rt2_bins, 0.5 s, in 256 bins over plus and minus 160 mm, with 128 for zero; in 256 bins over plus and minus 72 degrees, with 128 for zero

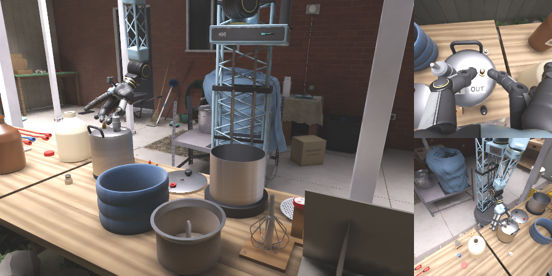R 531 -462 239, 65 -24 -72, -34 -94 0, 21, tips 0 -25 175, 30 124 157, 0 20 177, -30 122 160. Camera 1492 297 507, -91 -29 -29, -31 95 1

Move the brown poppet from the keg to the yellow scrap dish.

0 131 126 124 128 128 128 241 128 132 129 128 131 126 128 126 130 128 130 126
